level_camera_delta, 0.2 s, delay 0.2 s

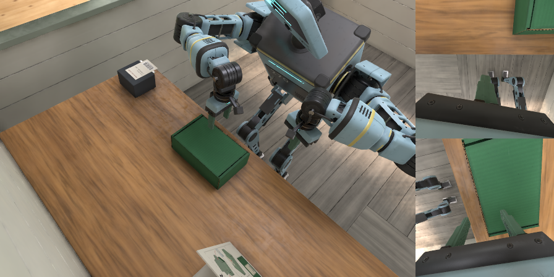R 96 814 679, -2 100 -2, -71 -3 -70, 68. L 346 813 579, -4 100 -2, -50 0 86, 0. Base. Camera 939, 6 81 59, 100 -7 0

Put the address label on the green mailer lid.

R500500500 L505500500502500495500 B500500500
